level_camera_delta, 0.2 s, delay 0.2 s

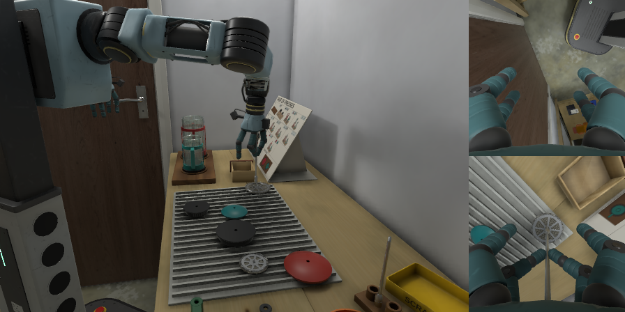R 55 301 940, -7 100 4, 57 0 82, 78, tips 19 -47 131, 19 47 131, -19 9 126, -19 -8 125. L -512 202 1178, 0 100 0, -17 0 -99, 80, tips 19 48 131, 19 -48 131, -19 -48 131, -19 48 131. Base. Camera 1201, 0 32 95, 100 1 0

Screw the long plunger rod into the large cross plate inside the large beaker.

R499500502500500500501t500501500i500500500m500487493r500513493 L500500500500500500501t500500500i500500500m500500500r500500500 B500500500
